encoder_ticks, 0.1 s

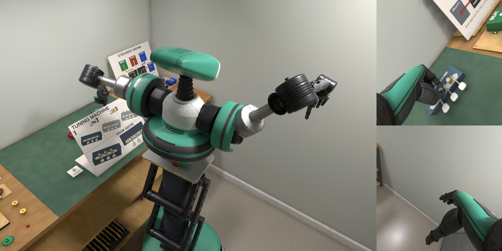R joints 16 147 -28 112 -28 35 163, 391 -450 418, 0 0 -100, 100 0 0, 96, tips 15 -12 123, 21 106 124, 4 106 125, -13 107 122, -28 104 102. L joints 55 100 -104 77 48 -20 84, 246 760 57, 2 4 -100, -49 -87 -5, 0, tips 13 -37 124, 16 -57 126, 6 -44 70, -10 -40 62, -21 -40 56. Torso joints 400. Base. Camera -763 -431 1092, 69 37 -62, 50 -86 5
2225,3719,1725,3324,1730,2446,3908,96,15,-12,123,21,106,124,4,106,125,-13,107,122,-28,104,102,2675,3185,870,2924,2596,1823,3008,0,13,-37,124,16,-57,126,6,-44,70,-10,-40,62,-21,-40,56,400,0,0,2048

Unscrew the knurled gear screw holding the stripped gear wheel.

2228,3719,1723,3325,1730,2446,3906,96,15,-12,123,21,106,124,4,106,125,-13,107,122,-28,104,102,2698,3167,880,2940,2583,1668,3145,0,18,-62,112,22,-28,111,7,-44,67,-10,-40,59,-21,-40,55,400,0,0,2048
